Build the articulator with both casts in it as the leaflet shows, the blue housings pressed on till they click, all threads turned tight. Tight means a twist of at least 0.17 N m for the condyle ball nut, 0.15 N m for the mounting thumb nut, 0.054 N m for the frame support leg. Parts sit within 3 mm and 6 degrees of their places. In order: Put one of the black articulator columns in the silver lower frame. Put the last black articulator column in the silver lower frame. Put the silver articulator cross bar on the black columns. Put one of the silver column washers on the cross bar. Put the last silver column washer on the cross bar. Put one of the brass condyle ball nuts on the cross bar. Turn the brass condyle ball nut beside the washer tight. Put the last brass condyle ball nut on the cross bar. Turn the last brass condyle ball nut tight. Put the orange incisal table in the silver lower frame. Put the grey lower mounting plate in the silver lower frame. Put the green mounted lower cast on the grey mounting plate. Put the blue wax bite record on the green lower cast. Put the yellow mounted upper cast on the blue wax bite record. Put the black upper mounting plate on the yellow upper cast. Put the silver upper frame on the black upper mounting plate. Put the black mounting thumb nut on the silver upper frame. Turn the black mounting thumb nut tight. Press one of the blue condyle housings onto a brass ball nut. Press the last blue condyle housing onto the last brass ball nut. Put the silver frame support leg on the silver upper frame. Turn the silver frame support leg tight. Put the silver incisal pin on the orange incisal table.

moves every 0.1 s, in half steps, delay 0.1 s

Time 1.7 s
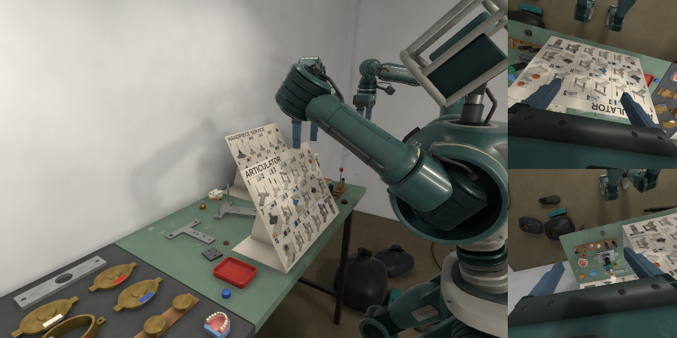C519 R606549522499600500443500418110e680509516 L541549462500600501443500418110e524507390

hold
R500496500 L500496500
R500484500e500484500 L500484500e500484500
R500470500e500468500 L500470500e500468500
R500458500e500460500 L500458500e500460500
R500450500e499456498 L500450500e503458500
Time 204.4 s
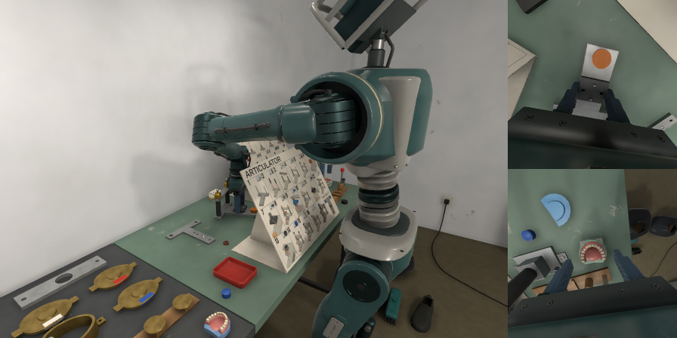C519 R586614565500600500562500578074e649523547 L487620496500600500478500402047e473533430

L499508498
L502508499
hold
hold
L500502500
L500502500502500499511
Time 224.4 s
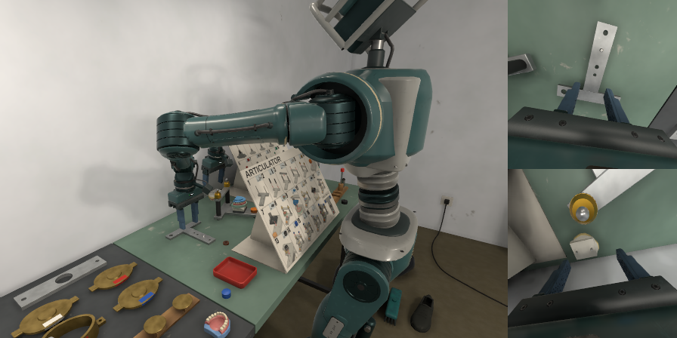C519 R458611527483598512444500417085e539535524 L446618462500600500441500419045e462528397

hold
hold
hold
R503512500498502497500
R506524501496500495500
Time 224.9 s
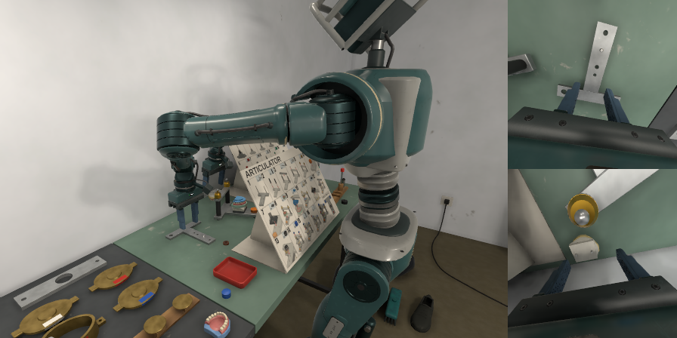C519 R458612527483598512443500418085e539537523 L446617462500600500441500419045e462528397

R503526500498500497500
R500524500
R499520498
R500516500
R500510500
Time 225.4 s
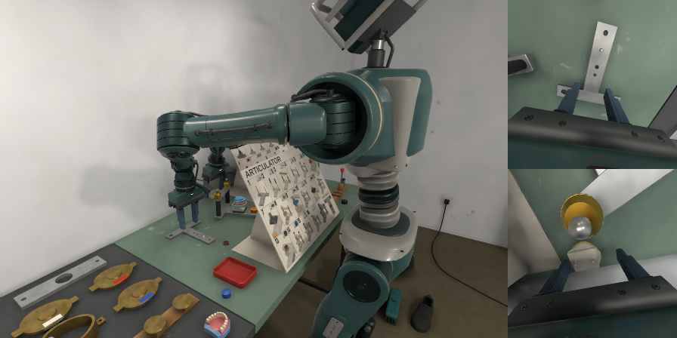C519 R458619527485598510443500418085e537541519 L446618462500600500441500419045e462528397

R500504500
hold
R500500500498500501460
R500500500497500500460
R500500500499500498460
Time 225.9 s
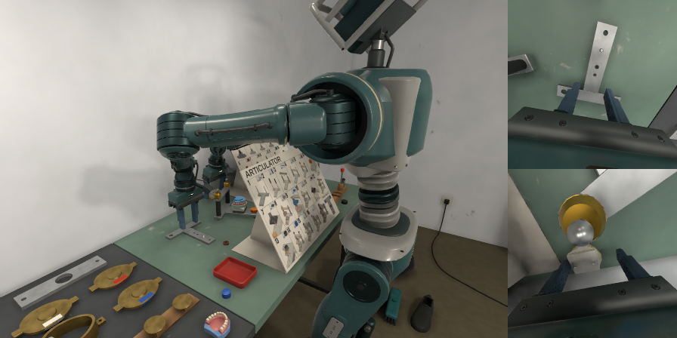C519 R459620527485598509443499418076e537541518 L446617462500600500441500420045e462528397

R500500500500500500460
R500500500500500500460
R500500500500500500460
R499500498500500500490
R500500500500500500490
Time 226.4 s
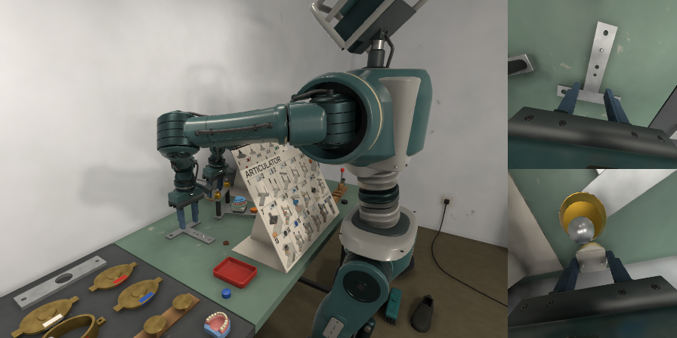C519 R458620527486599509443499418051e537541518 L446618462500600500441500419045e462528397

R500500500500500500490
hold
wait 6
R500500500500500500510
R500500500500500500506
hold
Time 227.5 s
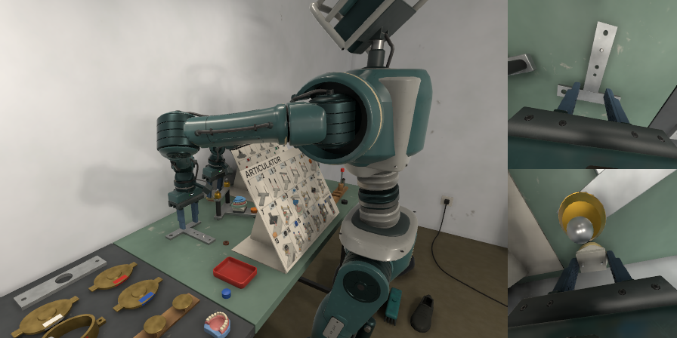C519 R458620527486599509443499418056e537542518 L446618462500600500441500419045e462528397

hold
R500498500
R498496501
R498498501500500500460
R499500498500500500460
R500500500500500500460
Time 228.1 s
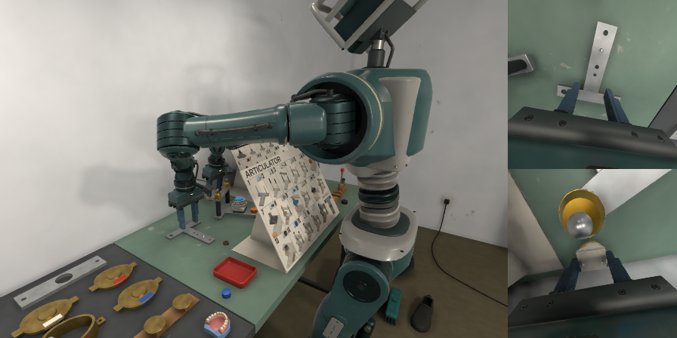C519 R458619527486599509443499418048e537541517 L446617462500600500441500419045e462528397

R500500500500500500490
R500500500500500500490
R500500500500500500490
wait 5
R499480496
R497458490502498499500
R495438471503494500500
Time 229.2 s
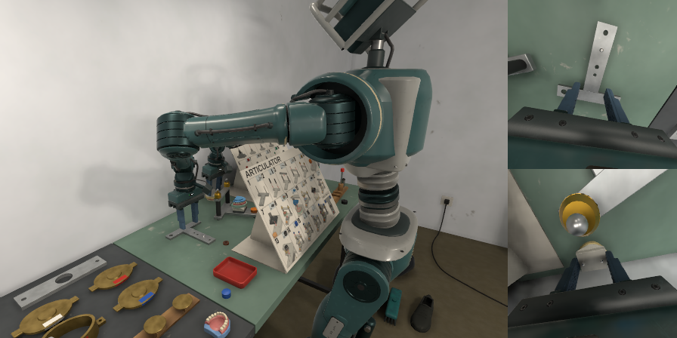C519 R458616527486599509443499418048e537540519 L446618462500600500441500419045e462528397

R494426448500490500500
R499422432500486500500
R506424424500484500500
R520430425500482500500
R534432427499478498500
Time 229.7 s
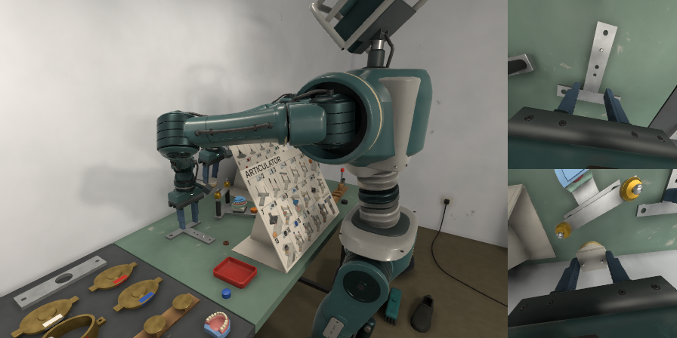C519 R458596510484598508454500411048e537529523 L446618462500600500441500419045e462528397

R553440435499476498500
R572452445500476500500
R589476465500476500500
R596502482500476497500
R583536498500482497500
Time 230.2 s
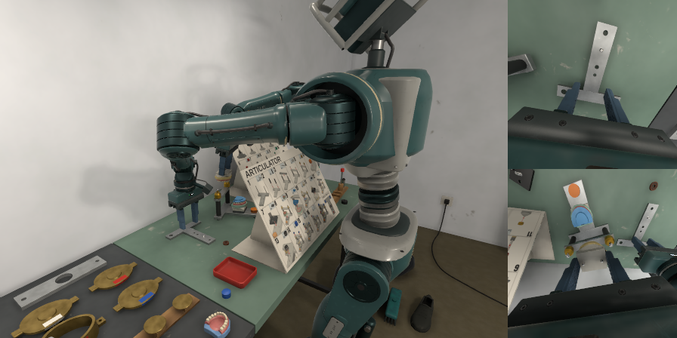C519 R479585495482598504477500403048e547518537 L446618462500600500441500419045e462528397

R562562504499488498500
R535560505
R512542503
R503524500
R500510500
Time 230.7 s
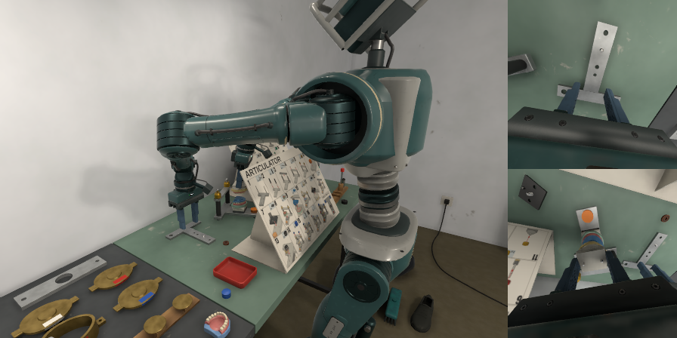C519 R488597495483599503482500402048e552523541 L446618462500600500441500419045e462528397

hold
hold
R500500500
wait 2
R497510500
R496520498e496506495
R497522500500498500500e496506495
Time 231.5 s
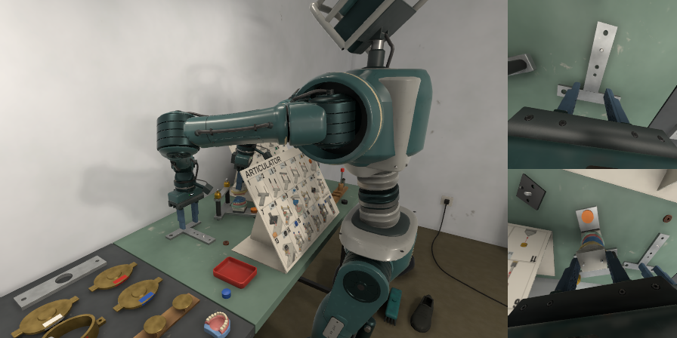C519 R488599495483599503482500402048e551525541 L446617462500600500441500419045e462528397

R498518501e499504498
R500516500
R500512500
R500508500
hold
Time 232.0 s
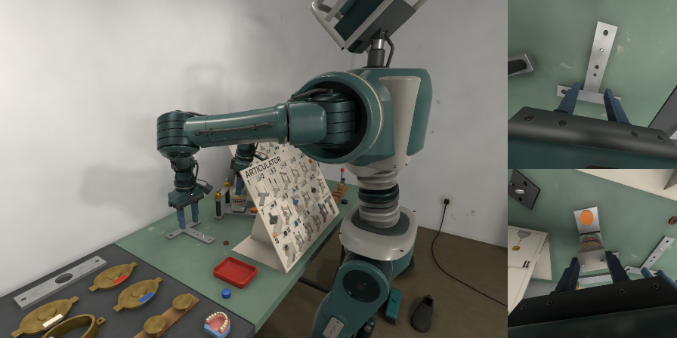C519 R487603495483598503483500401048e551526540 L446617462500600500441500420045e462528397

hold
R501504502
R501502502500500500510
hold
hold
hold
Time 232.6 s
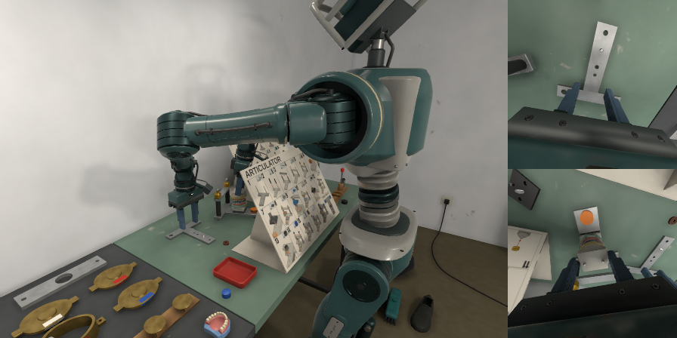C519 R487603495483599502483499401058e551527540 L446618462500600500441500419045e462528397

hold
hold
R500478500500502500500
R504456502500510500500
R512452508502538499500
R521460514500566497500
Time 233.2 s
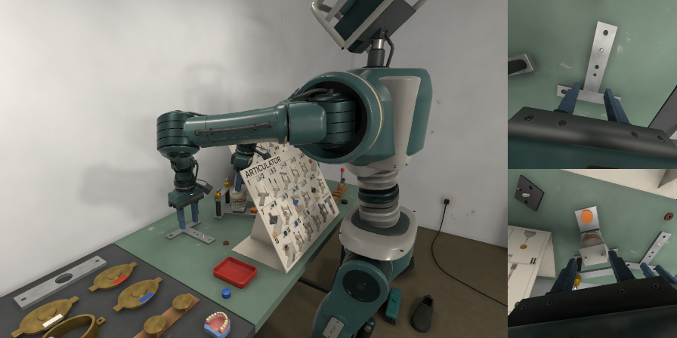C519 R488597496483599504476500403058e551524541 L446617462500600500441500419045e462528397

R528474519498588497500
R531484523498602497500
R534494524498608497500
R535500521497608500500
R536504520497610500500
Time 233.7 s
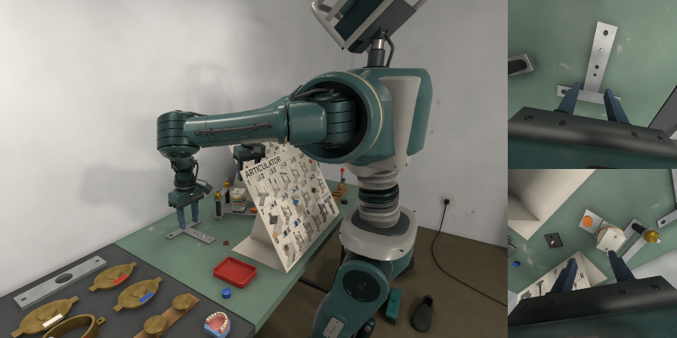C519 R496592501495599512409500460058e553521543 L446618462500600500441500419045e462528397

R535506518496608501500
R533508519496608501500
R533510519497608502500e525506518
R532514518498608504500
R531516516497606505500
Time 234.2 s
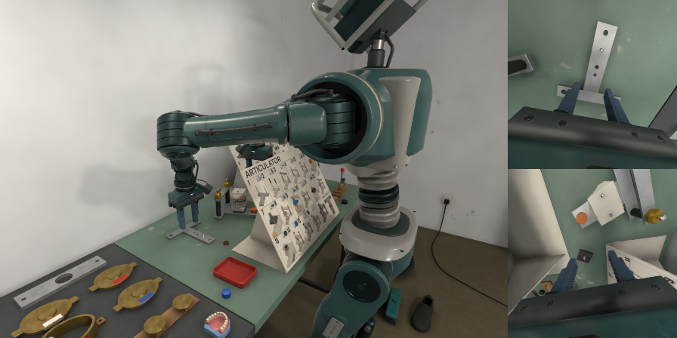C519 R506594506505600507419500559058e559524547 L446618462500600500441500420045e462528397

R531518516497608505500
R531520519498608504500
R529522518501608504500
R529526518501608504500
R529530520502608506500
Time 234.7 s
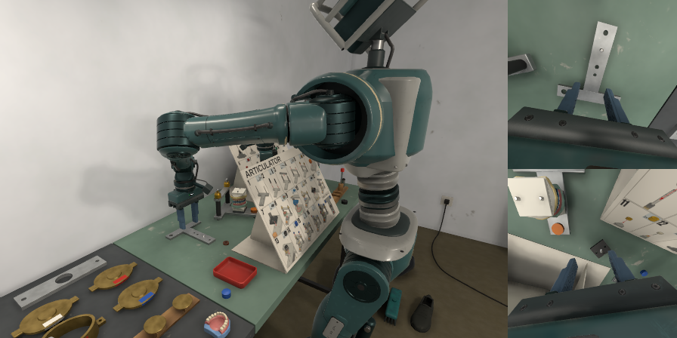C519 R515600511505600500509500600058e570529553 L446617462500600500441500419045e462528397

R529536520502606506500
R528546519504604505500e539524510
R525554516502594503500e529524505
R516550510501560502500
R508542507503528500500
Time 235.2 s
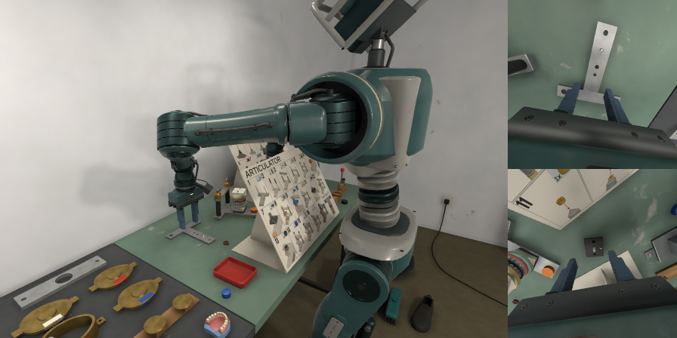C519 R522612516500600499586500551058e581536556 L446618462500600500441500419045e462528397

R502526503
R500512500500502500500
R500504500
hold
hold
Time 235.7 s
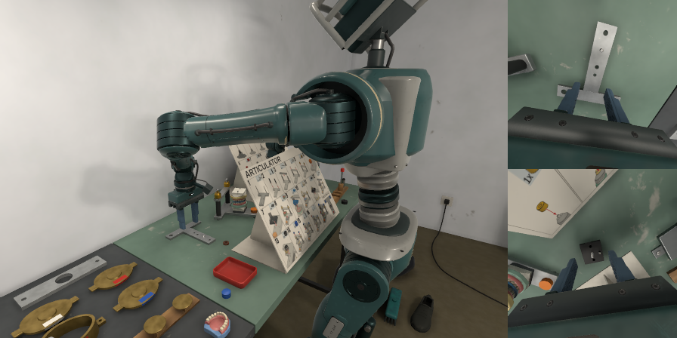C519 R523617517500600500590500544058e582540556 L446618462500600500441500419045e462528397

R501508494
R501520492
R501532494
R500538500501500502500
R500534500
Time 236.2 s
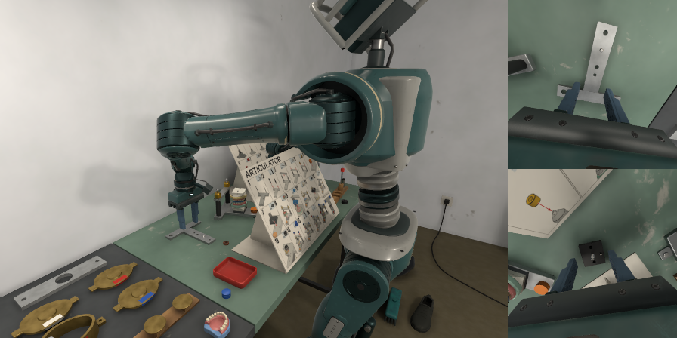C519 R523622516500600500590500544058e581542555 L446618462500600500441500419045e462528397

R499522498
R500510500
hold
hold
R500500500500500500460
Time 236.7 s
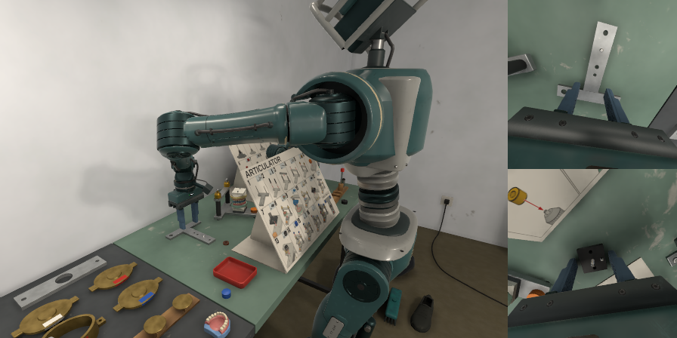C519 R523626516500600500590500544058e581544554 L446617462500600500441500419045e462528397

R500500500500500500460
R500500500500500500460
R500500500500500500460
R500500500500500500490
R500500500500500500490
R500500500500500500490
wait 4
R497476500500494500500
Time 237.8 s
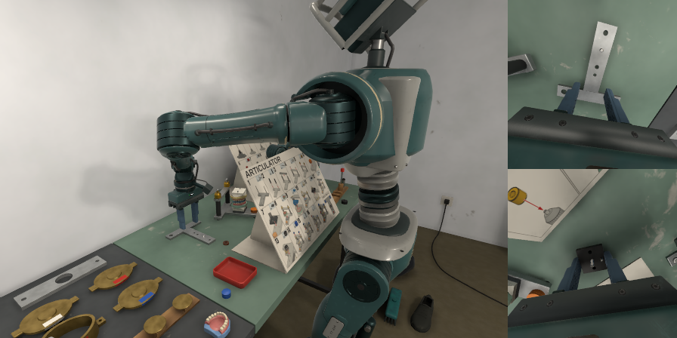C519 R523626516500600500590500544043e581545554 L446618462500600500441500419045e462528397

R492450496500484500500
R475432484499452498500
R459422474500418497500e452452495
R449428471502400499500
R448440470499396498500
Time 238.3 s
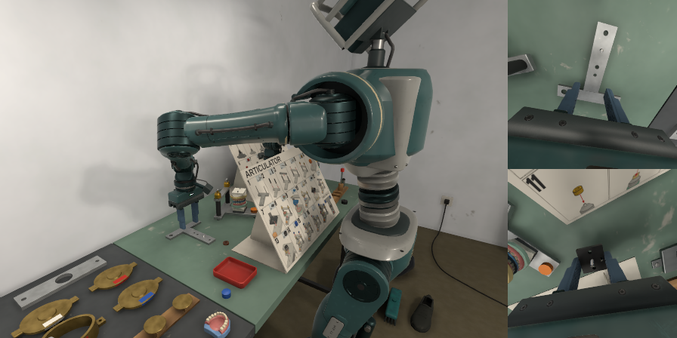C519 R518612512500600500568500574043e576537554 L446617462500600500441500419045e462528397

R448450470499394498500
R447454468499392498500
R447460468499394498500
R445464470500394500500
R445468470500392500500
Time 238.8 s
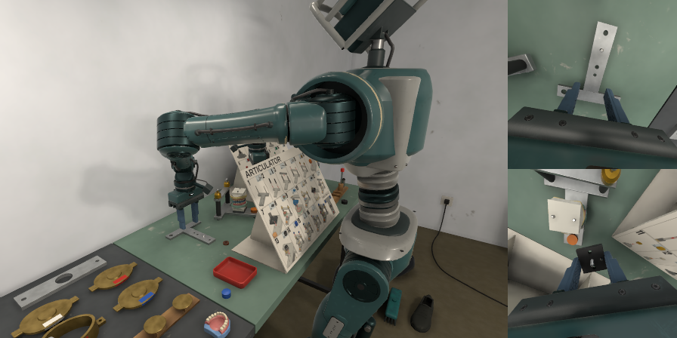C519 R501597503500600500463500593043e558528546 L446618462500600500441500419045e462528397

R448474470499394498500
R452482472499402498500
R459492477500416500500
R473506483498444501500
R488516492498472501500
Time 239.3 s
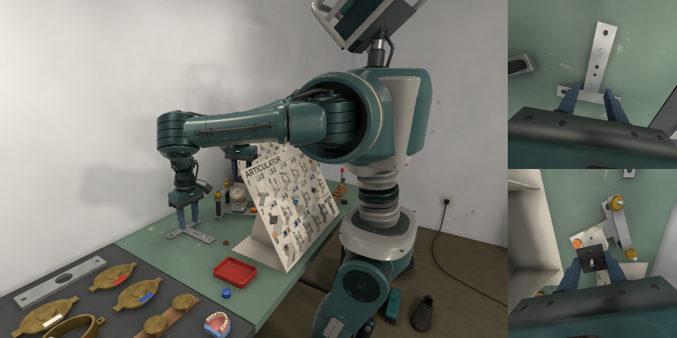C519 R488592496500600500404500530043e548526538 L446618462500600500441500419045e462528397

R496514498500488500500
R497508500500494500500
hold
hold
hold
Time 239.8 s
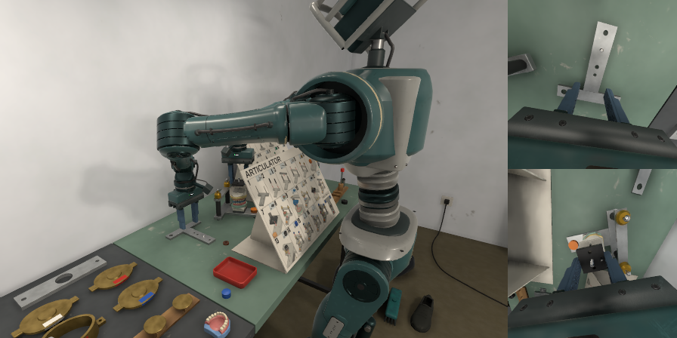C519 R487595495500600500402500520043e548527537 L446618462500600500441500419045e462528397

R500510497498500501500
R499522496497498502500
R499524498
R499518498
R499516498
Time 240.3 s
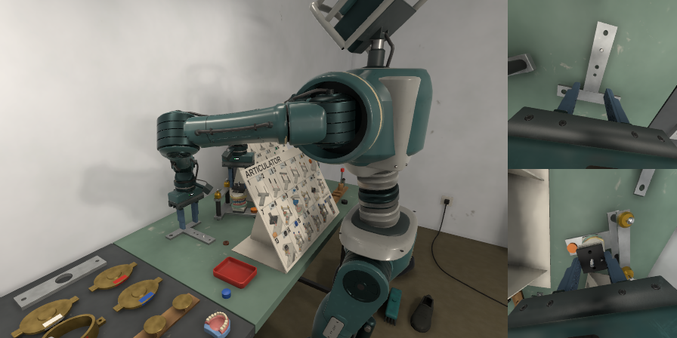C519 R487599495499600499402499520043e548529537 L446618462500600500441500419045e462528397

R500518500
hold
R501514502500500500500
hold
hold
R501500502
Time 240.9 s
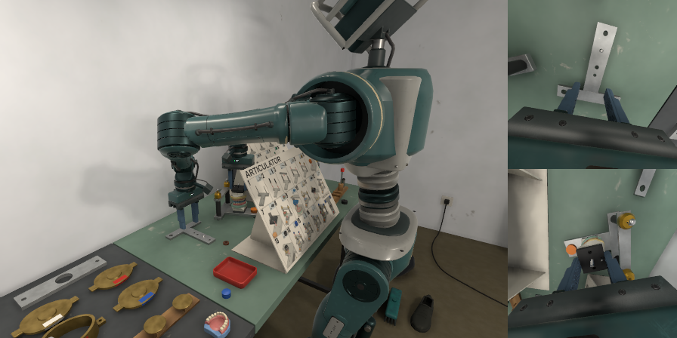C519 R487600495498600499402498519043e548530537 L446617462500600500441500419045e462528397

R501486502
R500472500
R502466499e500478503
Re498480501
hold
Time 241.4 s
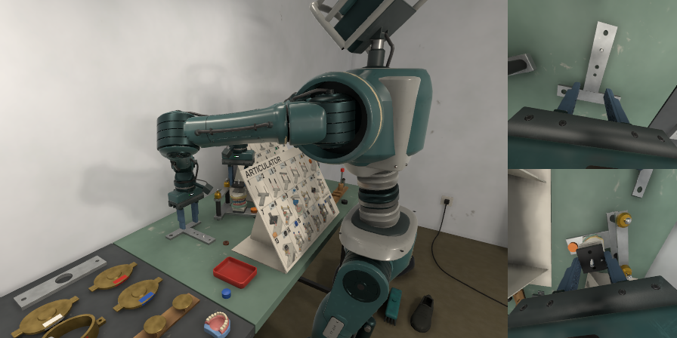C519 R487596495498600499402499519043e548527537 L446617462500600500441500419045e462528397

hold
hold
R500500500
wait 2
R501512502500502500500
R501522502
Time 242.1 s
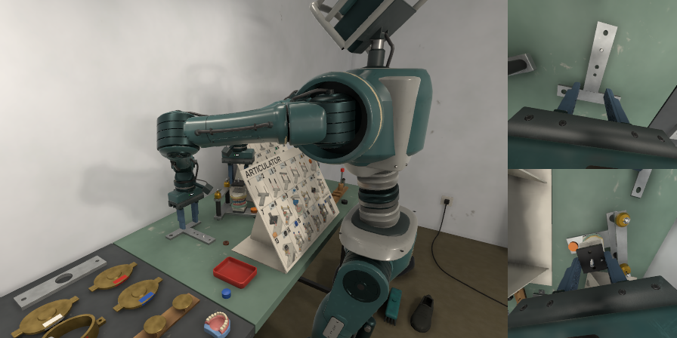C519 R487595495498600499402499519043e548526537 L446617462500600500441500419045e462528397

R500522503500502500500
R498516501
R500512500
R500508500
R498504501
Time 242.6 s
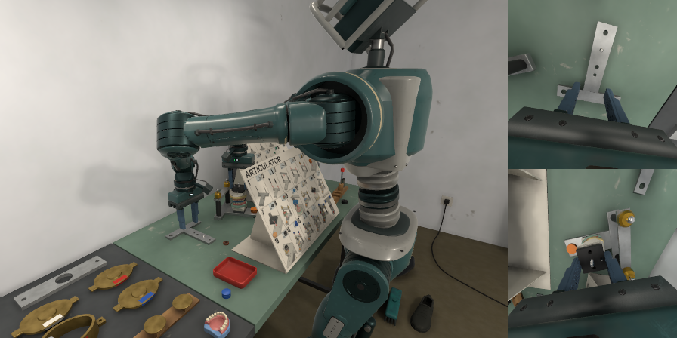C519 R487600495499600499402499521043e548529537 L446618462500600500441500419045e462528397

R497502500
hold
R500500497
hold
R502500499
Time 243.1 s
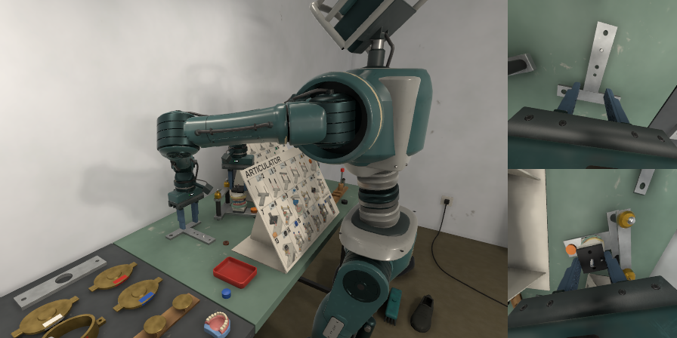C519 R487601495498600499402499521043e548529537 L446618462500600500441500419045e462528397

R503500500
R503500500
R501500502
R501500502
R500500503
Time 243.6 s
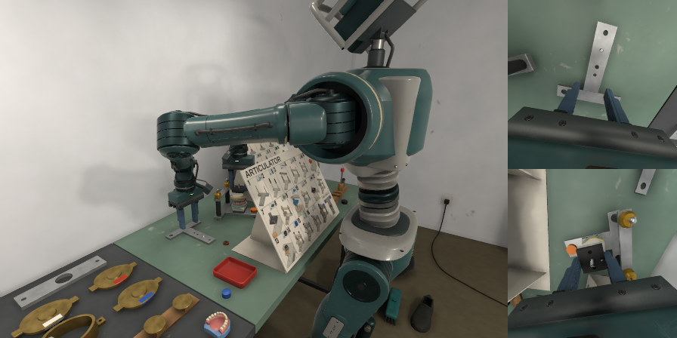C519 R487601495498600499402499521043e548529537 L446618462500600500441500419045e462528397

hold
R498500501
R497500500
R499504498
R500508497
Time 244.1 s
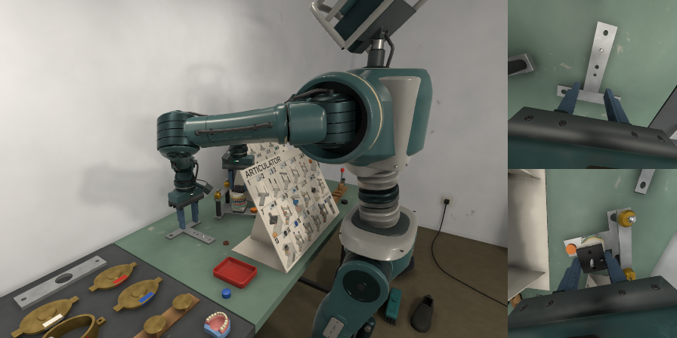C519 R487601495498600499402499521043e548530537 L446618462500600500441500419045e462528397

R502506499
hold
hold
hold
R504502502
hold
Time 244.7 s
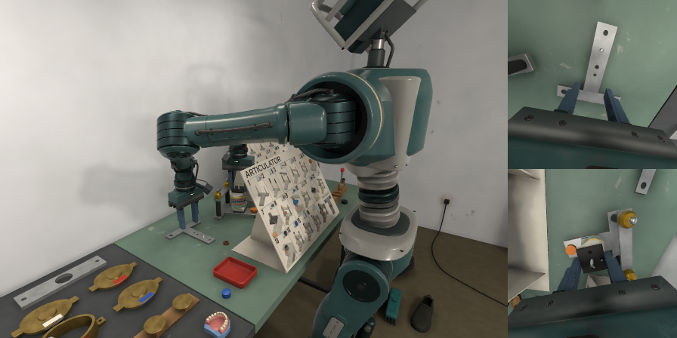C519 R487602495498600499402499521043e548530537 L446618462500600500441500419045e462528397

R504502502
hold
R501502502
R501502502
hold
R501502502500500500511
hold
